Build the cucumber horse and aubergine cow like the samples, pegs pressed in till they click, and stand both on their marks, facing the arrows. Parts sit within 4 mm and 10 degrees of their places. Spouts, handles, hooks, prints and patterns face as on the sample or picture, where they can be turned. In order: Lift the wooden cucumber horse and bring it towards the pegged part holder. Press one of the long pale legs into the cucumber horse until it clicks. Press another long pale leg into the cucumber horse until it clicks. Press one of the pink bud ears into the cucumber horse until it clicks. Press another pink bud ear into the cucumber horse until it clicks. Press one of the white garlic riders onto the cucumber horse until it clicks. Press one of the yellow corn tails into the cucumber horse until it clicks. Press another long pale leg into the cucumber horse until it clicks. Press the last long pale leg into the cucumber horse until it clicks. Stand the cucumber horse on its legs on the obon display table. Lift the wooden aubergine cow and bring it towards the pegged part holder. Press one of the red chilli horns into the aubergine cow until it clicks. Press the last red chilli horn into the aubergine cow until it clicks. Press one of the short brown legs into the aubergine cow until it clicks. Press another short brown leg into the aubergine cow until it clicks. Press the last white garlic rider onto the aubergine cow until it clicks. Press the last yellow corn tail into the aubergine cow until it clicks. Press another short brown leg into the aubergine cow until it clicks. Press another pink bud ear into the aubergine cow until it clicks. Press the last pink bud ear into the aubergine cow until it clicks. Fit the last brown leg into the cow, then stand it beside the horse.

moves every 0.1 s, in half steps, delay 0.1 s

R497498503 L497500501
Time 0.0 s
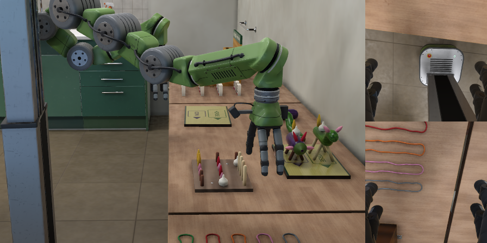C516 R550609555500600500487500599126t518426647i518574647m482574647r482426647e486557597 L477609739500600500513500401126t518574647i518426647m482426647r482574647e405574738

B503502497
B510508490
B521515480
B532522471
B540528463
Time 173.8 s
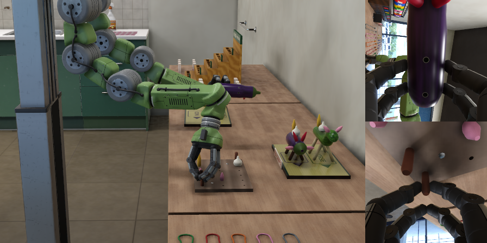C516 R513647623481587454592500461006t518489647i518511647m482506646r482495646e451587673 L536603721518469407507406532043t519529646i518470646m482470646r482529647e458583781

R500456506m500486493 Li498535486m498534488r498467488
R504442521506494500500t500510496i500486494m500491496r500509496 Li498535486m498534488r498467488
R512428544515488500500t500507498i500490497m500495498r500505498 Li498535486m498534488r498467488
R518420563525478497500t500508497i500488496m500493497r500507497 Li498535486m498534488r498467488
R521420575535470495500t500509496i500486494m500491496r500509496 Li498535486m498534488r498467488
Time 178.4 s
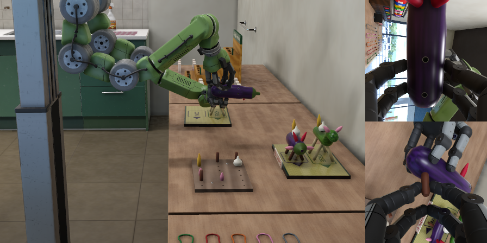C516 R536595708530586542575452545004t518490646i518510646m482506645r482496645e451581682 L535603722518469406507406532043t519528645i518469646m482469646r482528646e458583781

R496504505t500513495i500481492m500484492r500516492 Li499536486m499535488r499468488
R496496499t499500500i500500501m500500501r500500501
R497492497t500499500i500501500m500501500r500499500
Rt500499499i500501499m500501499r500499499 Li499536485m499535487r499468488
Rt500498499i500501499m500501499r500499499
R497500501t500498500i500502500m500502500r500498500
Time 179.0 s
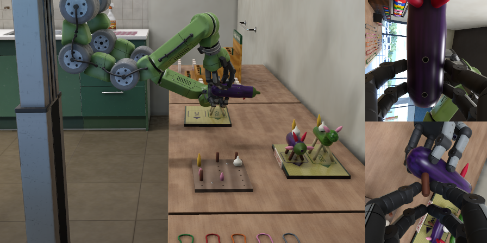C516 R536594707530586542575452545009t517487646i518512647m482508646r482494646e451580682 L536603722517469407507406533043t519528645i518469646m482469646r482528646e458583781

R497492492t501492500i500507500m500509500r500489500
R498480478t501494501m500509501r500489501
R495478453497502501500t501497500m500508501r500491501
R489488426495508507500i500502500r500495501
R480508410489518517500 L498498499500498494500
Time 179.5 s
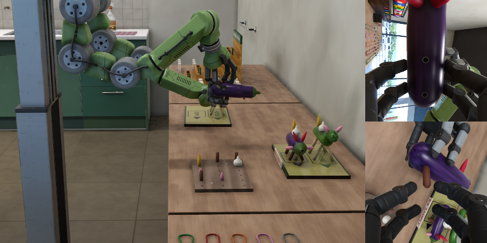C516 R536591701530587540576453545022t518481647i518519647m482517646r482483646e452577679 L536602721518469407507406533043t519528646i518470646m482469646r482528646e458583781

R474532405480532529500 L498498499502494484500
R468548407473540534500 L497498501506490470500
R467556411471544536500e494474498 L497498501507484455500
R468560414468546532500e494474500 L497498501510480444500e489522500
R468562414465548529500 L497496501510480437500
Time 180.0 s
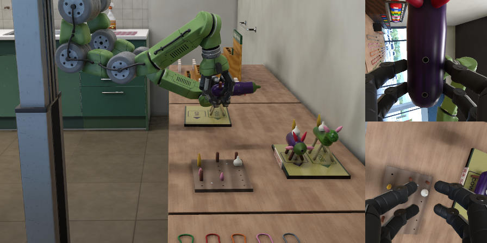C516 R529602675514598515596483523022t519481646i518519647m482518647r482481647e450571677 L536602721518469407480406528043t519528646i518470646m482469646r482528646e457585781

R465568415464548526500 L496500500512478438500
R467566416461548523500 L500496500510478437500
R468570418458548520500 L498500499510478437500
R468574420457548515500 L497496501511478435500
R469576423456546512500 L496498500513478436500
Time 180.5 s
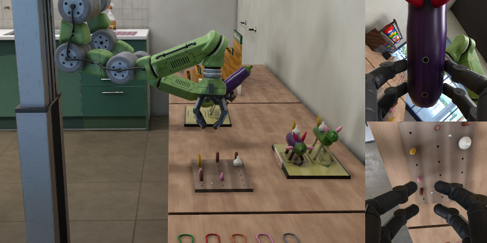C516 R520620652492598481598505481022t519481646i518519647m482518647r482481647e451576677 L536602721518468407428431509043t519528646i518470646m482469646r482528646e455589781

R470578425455542510500e509536499 L497500501512478438500e500502500
R473580433461532506500 L497498501510478437500
R478582448473520502500 L497498501510478437500
R486572466486510498500 L498496499513478436500
R493554486494504498500 L498498499513478436500
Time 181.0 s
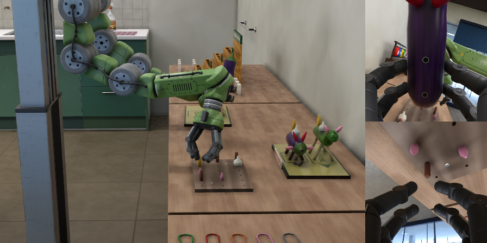C516 R513641634476587457588501453022t519481646i518519647m482518647r482481647e452586676 L536603721519468407403482487043t519528646i518470646m482469646r482528646e454591781

R496532499 L497498501513478436500
R497514503 L497498501512478438500
L497498501512478438500
L497498501510478437500
L497498501510478437500
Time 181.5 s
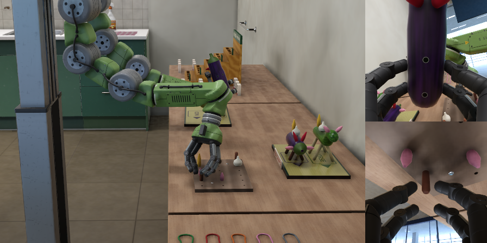C516 R513647633476587456588500452022t519481646i518519647m482518647r482481647e452588676 L536603721519468407414539469043t519529646i518470646m482469646r482529646e453593781

R500498500 L497498501512478438500
L497498501512476438500
L499498502512476438500
L498498499512478438500
L498498499512478438500e506494500
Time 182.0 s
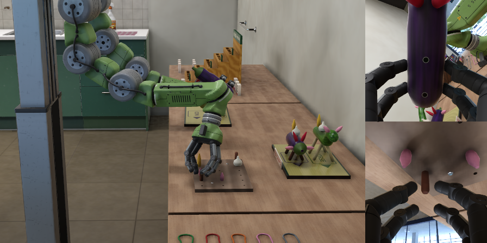C516 R513647633476587456588500452022t519481646i518519647m482518647r482481647e452588676 L536603721520467408457582462043t519529646i518470646m482469646r482529646e453594781

L497498501512478438500
L497498501512478442500
L497498501509480450500
L497498501506486464500
L497498501505492478500
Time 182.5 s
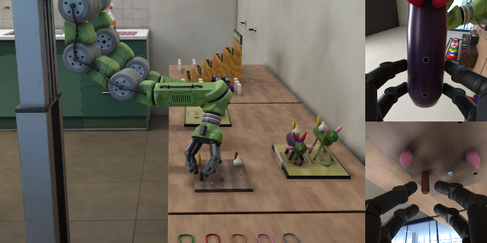C516 R513647633476587456588500452022t519481646i518519647m482518647r482481647e452587676 L536603721520466408510594468043t519529646i518470646m482470646r482529646e452594781

R497498501
hold
L497496501500500500500
hold
Rt500505500i500495500m500495500r500505500
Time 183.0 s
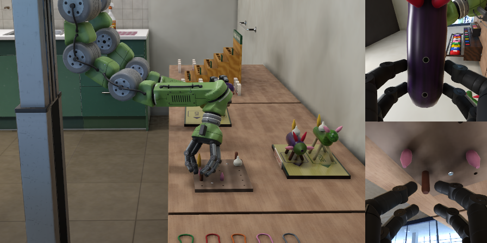C516 R513647633476587456588500452022t519481646i518519647m482518647r482481647e452587676 L536603721520467408517594470043t519529646i518470646m482470646r482529646e452594781

R497502501
Rt500505500i500495500m500495500r500505500
Rt500505500i500495500m500495500r500505500
Rt500504500i500495500m500495500r500505500
Rt500505500i500495500m500495500r500505500
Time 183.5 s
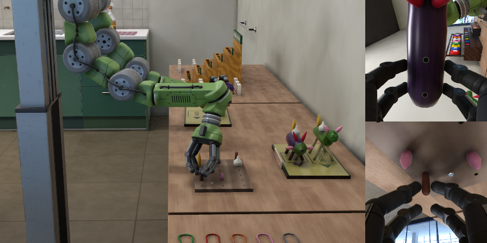C516 R513647633476587456588500452009t519488647i518513647m482512647r482488647e452587676 L536603721520467408517594470043t519529646i518470646m482470646r482529646e452594781

Rt500499500i500500499m500495500r500506500
Ri500500499m500495500r500506500
R497494501t500504499i500494498m500497499r500503499
R499486502t500509497i500488496m500492496r500508496
R499472502t500513495i500482493m500486492r500513492
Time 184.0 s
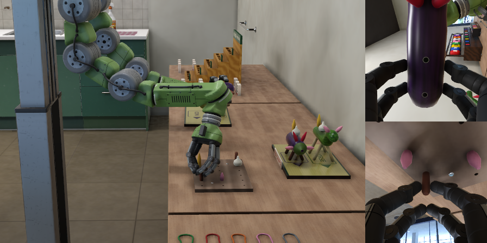C516 R513647633476587456588500452008t519489647i518512647m482507647r482493647e452587676 L536603721520467408517594470043t519529646i518470646m482470646r482529646e452594781

R499458502t500513494i500481492m500485492r500515492 L497498501
R507442516504494501500
R518430540514488503500
R531422558525480503500
R536422566533470503500
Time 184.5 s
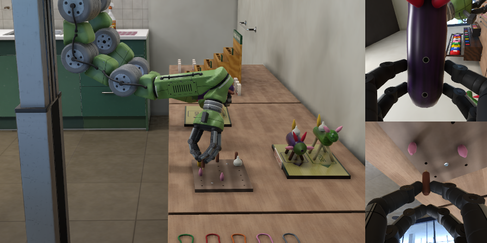C516 R516633639478589461590504458006t519490647i518511647m482505645r482495646e454580676 L536603721520467408517594470043t519529646i518470646m482470646r482529646e452594781

R538424571540464501500
R537426573541462499500
R539428574540460497500e526440500 Le503500499
R538430576539460494500e524438499 Le503502499
R538434578538460492500e522438500 Le503502499
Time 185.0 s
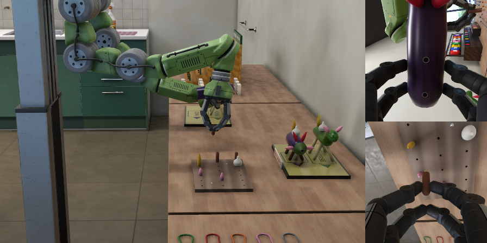C516 R527614658488598487599512493006t519490647i518511647m482505645r482495646e459566677 L536603721520467408517594470043t519529646i518470646m482470646r482529646e452595781

R540436578537460489500e523452501
R539436580538458487500e523458501 Le504500500
R539438580537458483500e523466503
R538440582534460479500e522478505
R537446584532462479500e522488505
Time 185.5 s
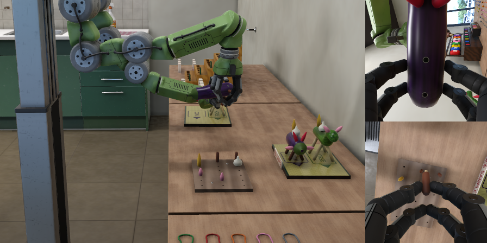C516 R538598680498598517595496532006t519490647i518511647m482505645r482495646e465555678 L536603721520467408517594470043t519529646i518470646m482470646r482529646e452595781

R534452587528466479500 Le506496500
R531460590522474483500
R518478578513486488500
R505504558507494494500
R495514533
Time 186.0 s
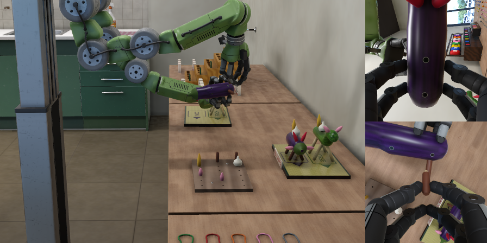C516 R546589702506593536583476550006t519490647i518511647m482505645r482495646e469556682 L536603721520467408517594470043t519529646i518470646m482470646r482529646e452595781

R493508512
hold
hold
R498500499
R499502502
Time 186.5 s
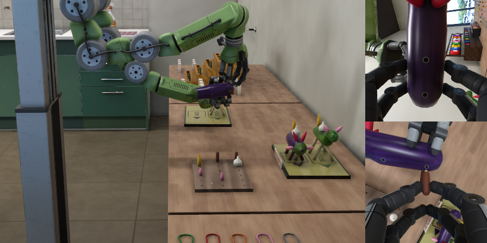C516 R545590705506593536583475550006t519490647i518511647m482505645r482495646e468557683 L536603721520467408517594470043t519529646i518470646m482470646r482529646e452595781

R499504508501498503500
R497506512
R496506509499498502500
R494508509
R494506509
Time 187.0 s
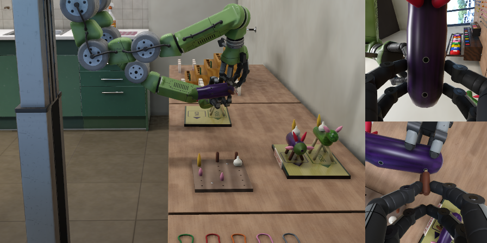C516 R545592707504593536582477552006t519490647i518511647m482505645r482495646e469557683 L536603721520467408517594470043t519529646i518470646m482470646r482529646e452595781

R495506507
hold
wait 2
R497498501t500518491i500473486m500478487r500522487
R497500503t500524487i500466479m500472481r500529481
R495504507m500471481
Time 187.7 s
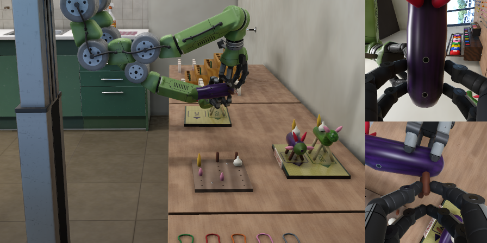C516 R545593708504593536582477552005t519490647i518511647m482505645r482495645e468558684 L536603721520467408517594470043t519529646i518470646m482470646r482529646e452595781

R492510510
R492512514
R492512514
R493512512
R492510510
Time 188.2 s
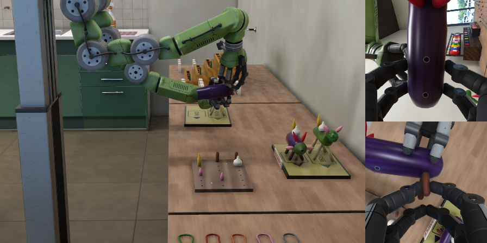C516 R544595710504593536582476551004t518490646i518511646m482505645r482495645e468560685 L536604722520467408517594470043t519529646i518470645m482470646r482529646e452595781

hold
hold
R496498500t500518491i500474486m500478487r500523487
R497492497t500506497i500490496m500492496r500508496
R497492497t500499500i500501500m500501500r500499500
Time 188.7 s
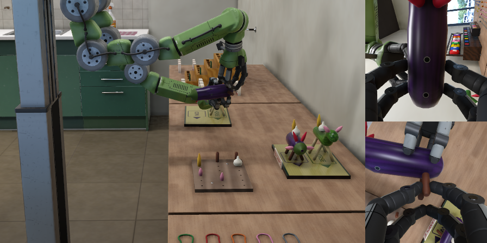C516 R544594710504593536582476551005t518490646i518511646m482505645r482495645e468559684 L536603722520467408517594470043t519529646i518470645m482470646r482529646e452595781

Rt500499500m500501500r500499500
Rt500499500i500501500m500501500r500499500
R496498500t500498500i500501500m500502500r500498500
R501486487t500494500i500505500m500507500r500493500
R506478470t500492499i500508499m500510500r500490500 L496500500501500498500
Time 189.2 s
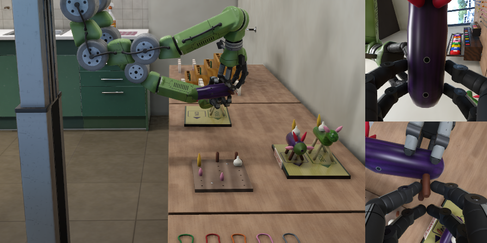C516 R545593708504593536582477552013t518486647i518515647m482509645r482491646e468558684 L536603721520467408517594470043t519529646i518470645m482470646r482529646e452595781

R508490447494496493500t500495500i500506500m500509501 L491508507507498494500
R505518429488490487500i500502500m500506501r500494501 L483518515515496489500
R496550425479484478500 L477522519530496480500
R488574433470478473500 L477522521542496470500
R485590440464474471500e441560502 L477522521550498462500e486504507
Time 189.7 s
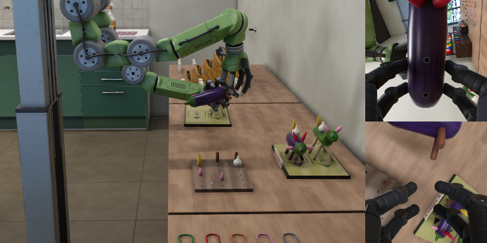C516 R546601691514596524572474564023t518481647i518519647m482518646r482482647e463564680 L533608725519483403532594490043t519529646i518470645m482470646r482529646e447596783

R486596445462472472500 L478522521551502458500
R488598450461474474500 L481522520551506458500
R486602454460474475500 L482522519551508458500
R488604454458474476500 L481522516553514459500
R487604458456476480500 L479522515552518461500
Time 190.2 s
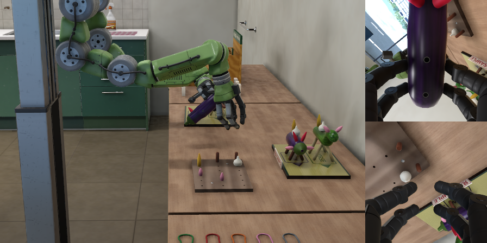C516 R544628677533594496549486586023t518481647i518519647m482518646r482482647e446580682 L527616730514525404566570528043t519529646i518470645m482470646r482529646e442597784

R487598467466480484500 L481522516550522462500
R491590475476486490500 L481522514549526464500
R493568484487494495500 L481524514548530466500
R497546497 L481524514548532466500
R497522501499500497500 L481524514547536469500
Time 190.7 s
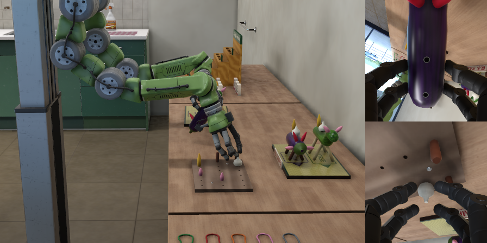C516 R542648670541589483538500592022t518481647i518519647m482518646r482482647e439588682 L523624734507561421591529531043t519529646i518470645m482470646r482529646e442596782

R497506501 L481526514548540472500
L482524512546542476500
L480526511546544477500
L483526510544548481500
L485528509545550486500
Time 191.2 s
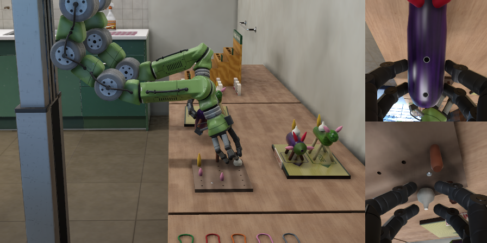C516 R542649671542589482539500592022t518481647i518519647m482518646r482482647e438589682 L518632739499588452600500498043t519529646i518470645m482470646r482529646e444594777

L485532509543550489500
L484536508540548492500
L485542509527534496500
L489542506516520498500
L493534506
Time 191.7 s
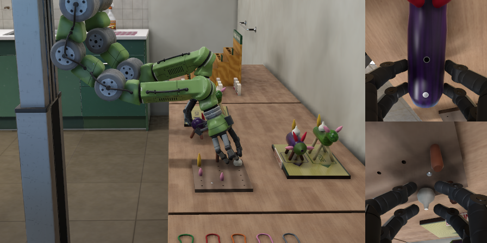C516 R542649670542589483539500592022t518481647i518519647m482518646r482482647e438589682 L515643742492598482593501463043t519529646i518470645m482470646r482529646e446594772

L497522503
L499510502
hold
hold
L497502501498500499500t499481494i500527491m500527492r500474492
Lt500493498i500510498m500509498r500491498
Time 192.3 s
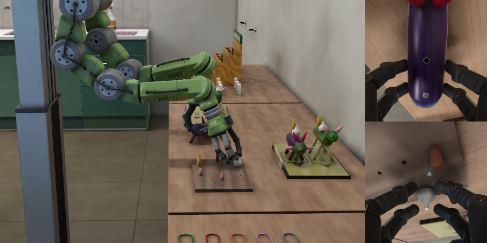C516 R542649670542589483539500592022t518481647i518519647m482518646r482482647e438589682 L515646742493598483593500462043t519529646i518470645m482470646r482529647e446595773

L497502501498500499500t500501500i500500501m500499500r500501500
Li500499500m500499500r500501500
L497502501498500499500t500501500i500499500m500499500r500501500
L497502503t500502500i500498500m500498500r500502500
L501504513495500502500t500506500i500495500m500494500r500507500
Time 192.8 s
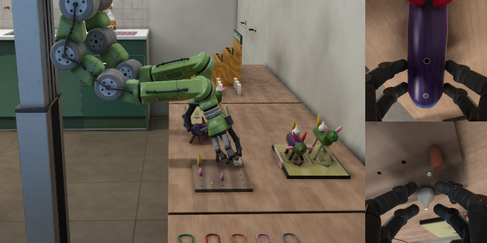C516 R542649670542589483539500592022t518481647i518519647m482518646r482482647e438589682 L515646742493598482593499462049t519532646i518468646m482467646r482532647e445596773

L508508529488500504500t500511500i500490500m500491500r500512499
L517512548479500509500t500508501i500492501r500508500
L524518559471500512500
L521516554474500511500
L515510538484500507500
